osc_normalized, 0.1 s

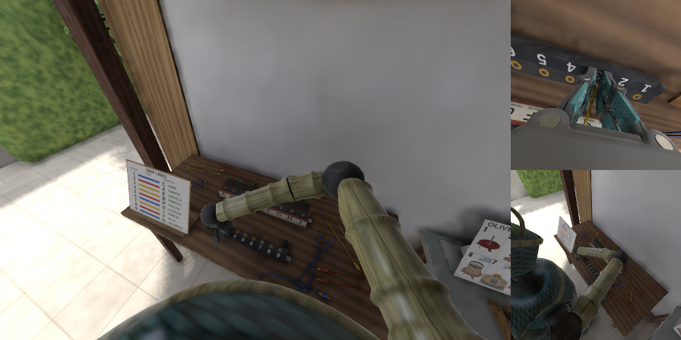R 480 337 63, 30 0 -96, 2 100 1, 12. Base. Head 23 42. Camera 127 32 859, 69 29 -66, 39 -92 0

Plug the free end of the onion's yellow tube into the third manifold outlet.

[0.001, 0.000, -0.015, 0.007, 0.018, -0.001, 1.00, 0.000, 0.000, 0.000, 0.000, 0.000]
